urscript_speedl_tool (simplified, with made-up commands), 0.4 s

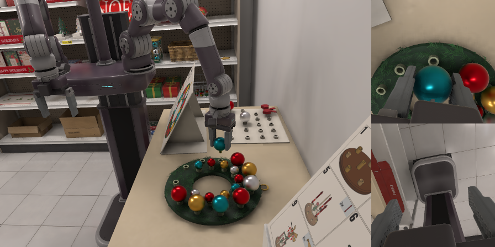R -458 355 830, 0 100 0, -100 0 9, 94. L 82 521 821, -1 100 1, 85 1 -53, 48. Base. Camera 616, -4 46 89, 100 8 0

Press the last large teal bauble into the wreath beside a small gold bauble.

right: speedl(in_tool([0.000, 0.000, 0.000, 0.00, 0.00, 0.00]), a=5)
right: rq_move(0)
left: speedl(in_tool([-0.001, 0.002, 0.068, 0.00, 0.00, 0.00]), a=5)
left: rq_move(152)
set_base([0.000, 0.000, 0.000])
